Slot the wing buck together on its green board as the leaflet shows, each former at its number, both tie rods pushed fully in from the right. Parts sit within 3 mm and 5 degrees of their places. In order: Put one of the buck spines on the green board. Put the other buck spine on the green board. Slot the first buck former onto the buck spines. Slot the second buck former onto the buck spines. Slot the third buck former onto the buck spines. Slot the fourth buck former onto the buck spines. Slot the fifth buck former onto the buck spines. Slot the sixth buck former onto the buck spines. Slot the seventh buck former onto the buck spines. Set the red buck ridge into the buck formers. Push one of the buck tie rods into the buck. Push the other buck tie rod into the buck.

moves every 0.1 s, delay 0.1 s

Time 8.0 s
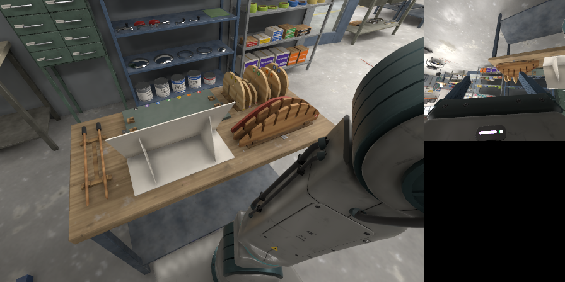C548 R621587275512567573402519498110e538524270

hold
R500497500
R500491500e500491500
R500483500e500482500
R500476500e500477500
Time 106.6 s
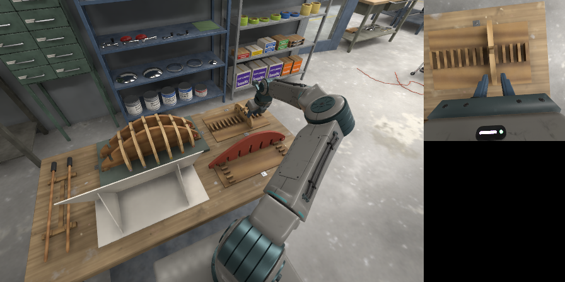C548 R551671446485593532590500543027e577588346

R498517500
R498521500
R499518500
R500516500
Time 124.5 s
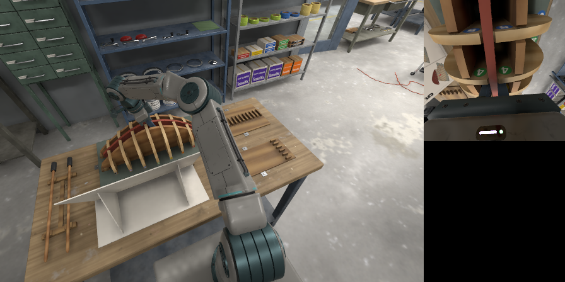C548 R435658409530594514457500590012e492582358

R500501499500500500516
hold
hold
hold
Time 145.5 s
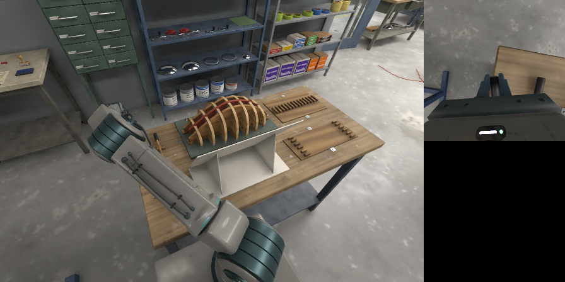C548 R395679408485595526573493568018e445586324

R465490475503481498500
R466489475503481498500
R465489475502481498500
R465489476502482498500
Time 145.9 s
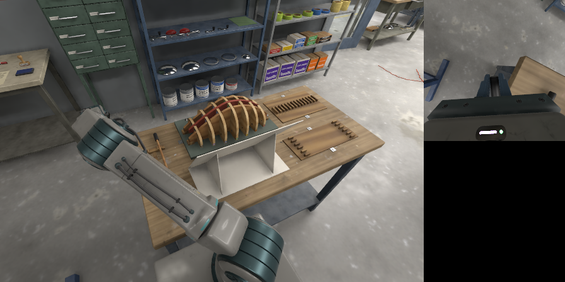C548 R380675397481595526551487585018e443585319

R466490475503482498500
R471492475503481498500
R477495474503481498500
R487499476502482499500
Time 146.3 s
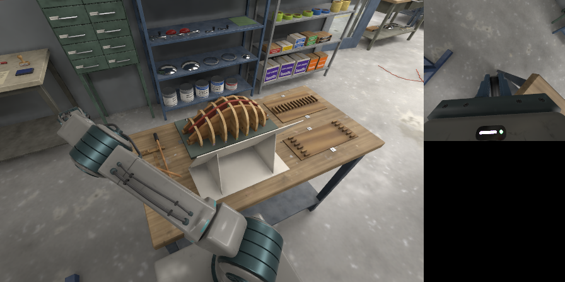C548 R367671387477594524526483595018e441586315

R495503477502482499500e501487491
R504507479502481500500e504483493
R510510478502481500500e508479496
R514511477501481500500e511478500
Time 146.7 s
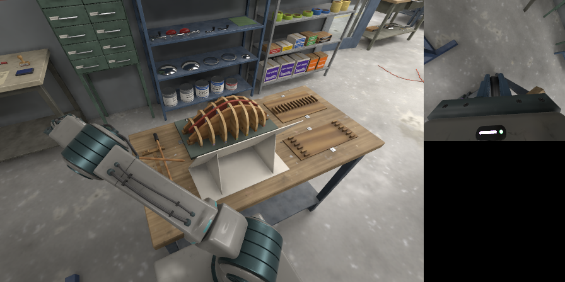C548 R366673377472594520499479598018e443579313

R517512477501482500500e512479503
R518514477501482500500e513482506
R518514476501483499500e515484508
R519513478501485499500e514487509
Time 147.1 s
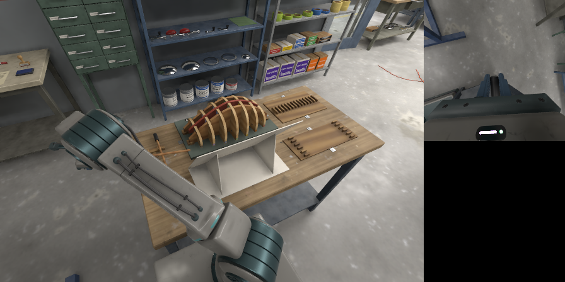C548 R372679367467593513474477594018e448571315

R519511481500488500500e513489509
R519507491499492500500
R519503500
R512501504
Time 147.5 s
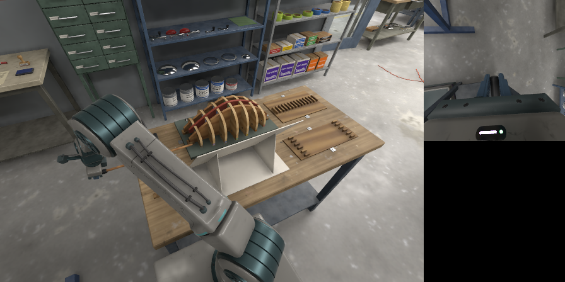C548 R380682361465593508460477589018e453567319

hold
R500500500
hold
hold
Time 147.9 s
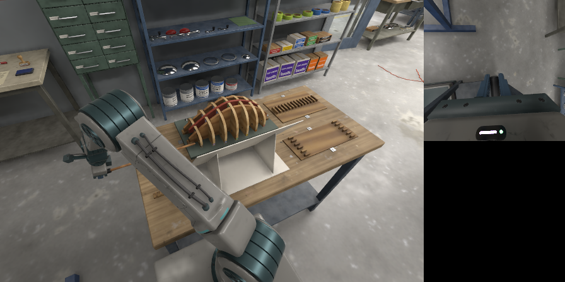C548 R382682362466594508460478589018e454567319

R504499502501500499500
R507499503
R510500504
R511500505
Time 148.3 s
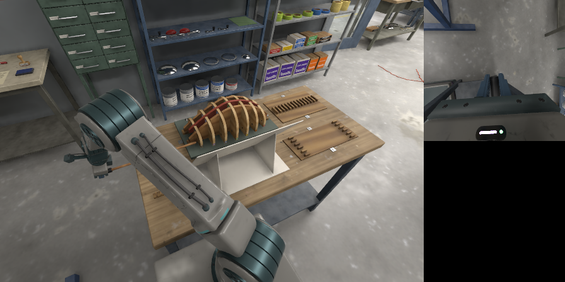C548 R384682363466594509459477589018e455566320

R511500505
R511499505
R513500506
R516500507
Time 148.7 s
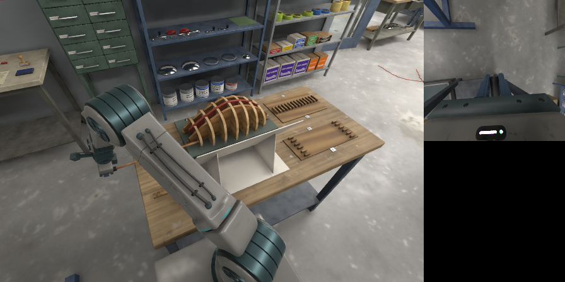C548 R388682365466594509459477588018e458564322

R522500510
R529500512
R532499514
R533499515
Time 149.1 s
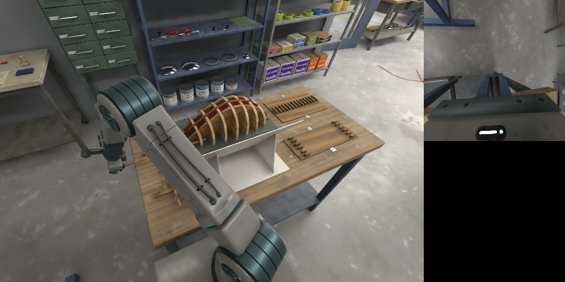C548 R398682369466594509459477588018e465561327

R532500514
R533500515
R532499514
R532500514
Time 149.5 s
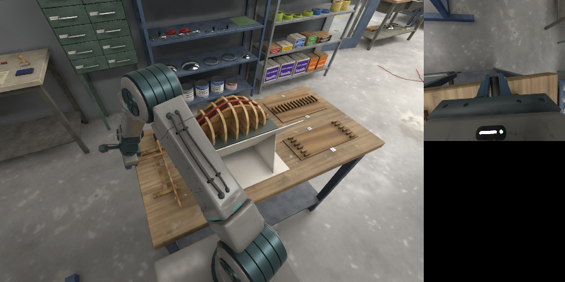C548 R412682375466594509459477588018e475558334

R533500514
R533500515
R533500515e522497510
R532500515e521497509
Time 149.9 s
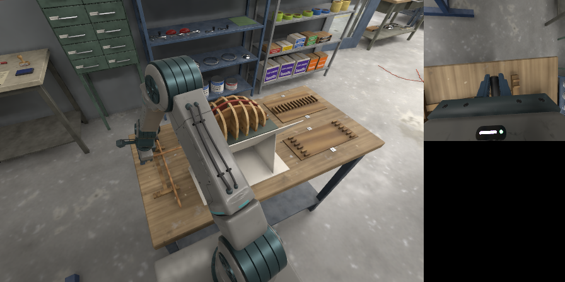C548 R425682381466594508459477588018e485557339

R532500514e522497509
R532500514e523498510
R532500515e523499509
R532500515e523499508
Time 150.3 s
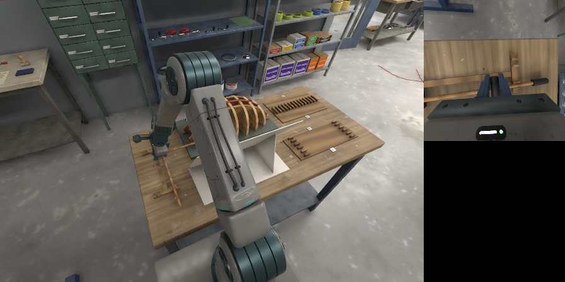C548 R438682387466594509459477588018e495557343

R533500514e523500507
R533499514e523500507
R532500514e522500506
R532500514e522501506
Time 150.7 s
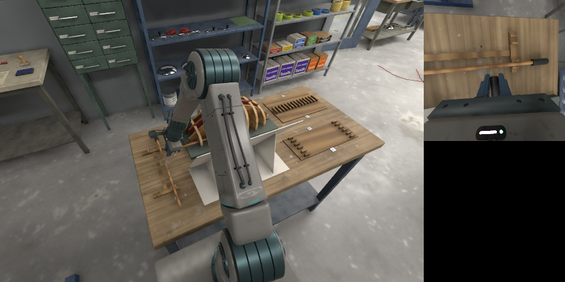C548 R452682393466594508459477588018e505556346

R532500514e521502505
R532499514e520502504
R527500512e517502504
R522500510e514502503
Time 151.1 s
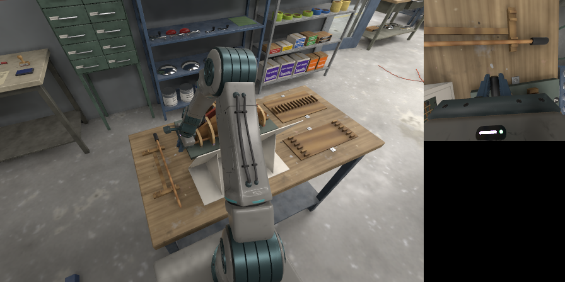C548 R465682399466594508459477588018e513557348

R517500507e509501502
R513500506e507501501
R511500505e506501501
R510500504e505501501
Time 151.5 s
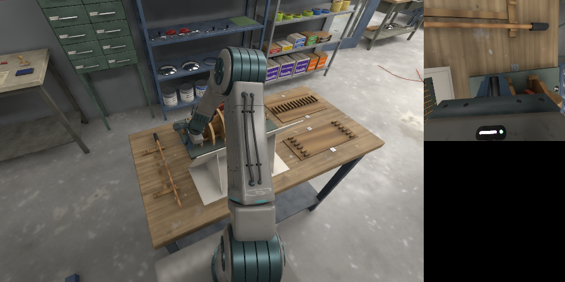C548 R472682402466594508459477589018e517558348

Re503500501
R502500501
hold
hold
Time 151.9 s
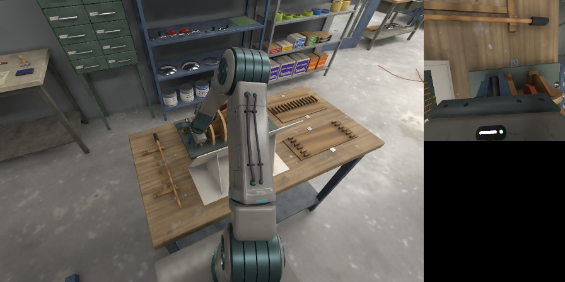C548 R474682403466594508459477589018e518558349

R500499500500500500510
R500499500500500500508
hold
R500500500
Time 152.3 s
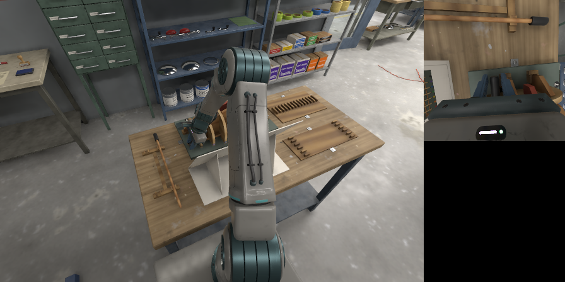C548 R474682403466594508459477589028e518558349

R500499500
R502491499
R504482499
R501476498500503500500
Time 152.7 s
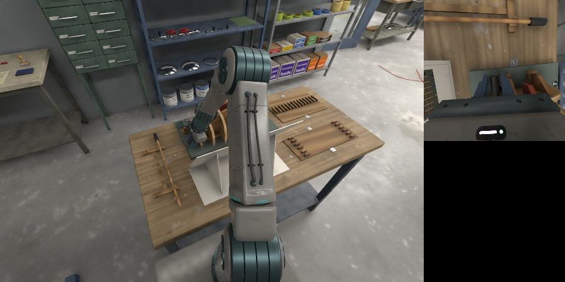C548 R475678403466594509460477589026e518555347

R496477498499507500510
R492486499498512499500
R491496499497516499500
R491503498496518499500
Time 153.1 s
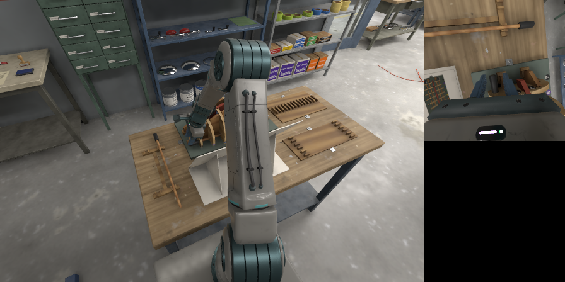C548 R472672403468594511474480594036e514551342

R490504498496518499500
R489505498496518498500
R489505498496518498500
R489505498496519498500e472502494
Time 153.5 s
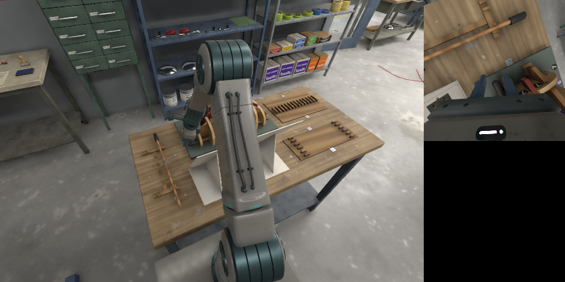C548 R468674402474596513499486599036e504551340

R490505498497519499500e472502493
R489505498497518499500
R490505498496518498500
R490504499496518498500
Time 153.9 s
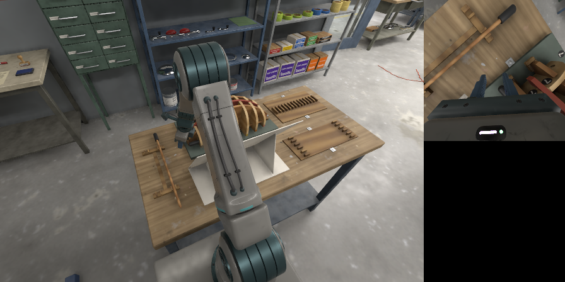C548 R464676401480597515526491596036e492552338

R489504499496518499500
R490504499497518499500
R490503501497518498500
R487503502496518498500
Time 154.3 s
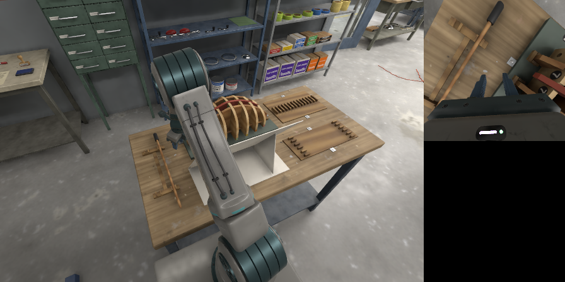C548 R459678401486598514550495586036e482555335

R483504505496519499500
R475503514496519499500
R465502523496518498500
R459500531496518498500
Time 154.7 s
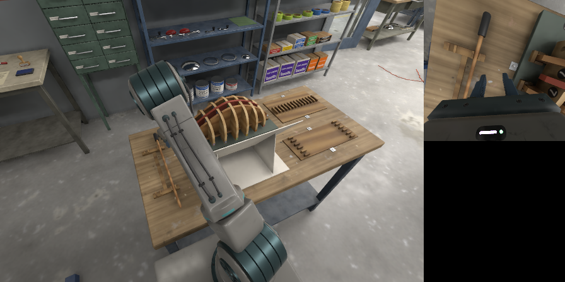C548 R449679406491599512571498570036e470564335

R459499534497518499500
R461498536497518499500
R463498534497517499500
R470500527498514499500
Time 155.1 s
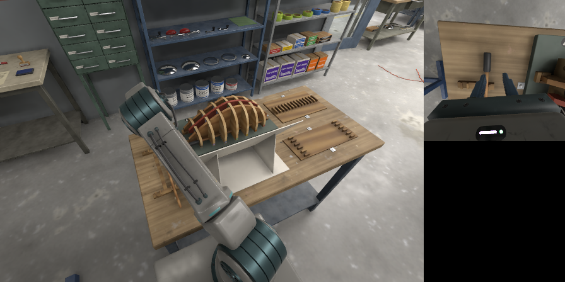C548 R433679421497600508587499550036e461583340

R480502518499509500500
R491501509500505501500
R497500504
hold
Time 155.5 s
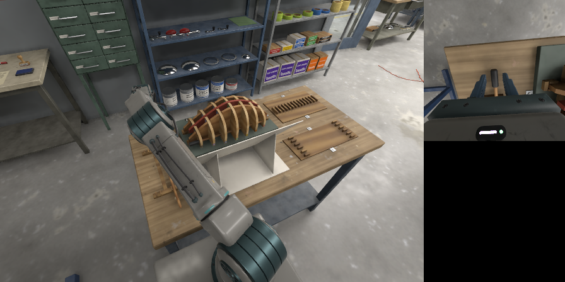C548 R427679425497600507591499541036e461592344

hold
R499509500
R499517501
R499520501
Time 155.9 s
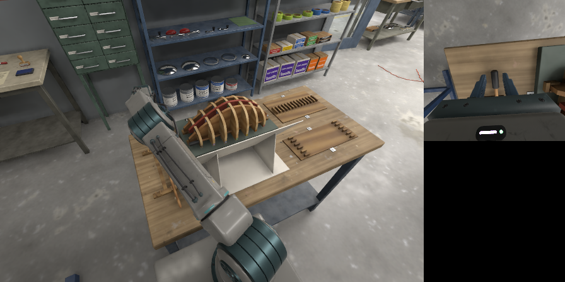C548 R427683426497600507591500541036e461594345

R500515501e496512502
R500513500500500500500
R500511500
R500508500
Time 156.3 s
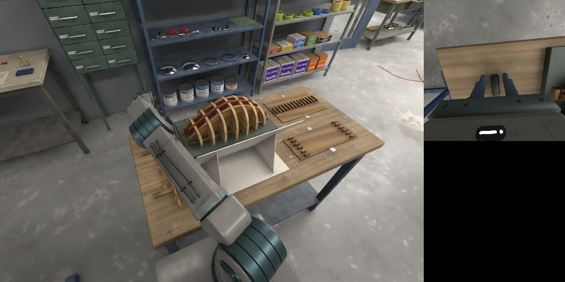C548 R427689426497600507591500541036e460599345

hold
hold
R500499500500500500464
hold
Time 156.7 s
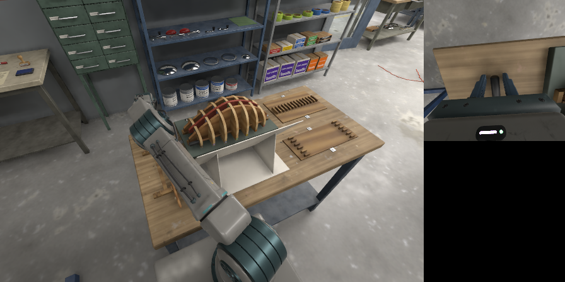C548 R427690426497600507591500541028e460599345

hold
hold
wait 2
R500490499
R496482497500499500500
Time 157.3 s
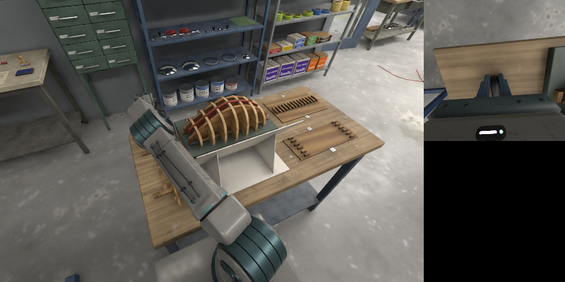C548 R427688426497600507591500541018e460598345

R484481487502493499500
R470486477503487497500
R460488469504484496500
R458488467504483496500
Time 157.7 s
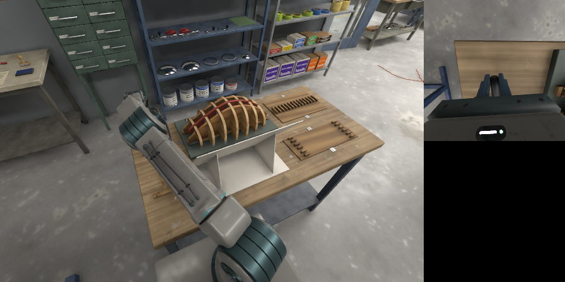C548 R416682418499599511583495555018e454592338

R457488466503482497500
R457487466503481497500
R457488466504482496500
R457488467504482496500
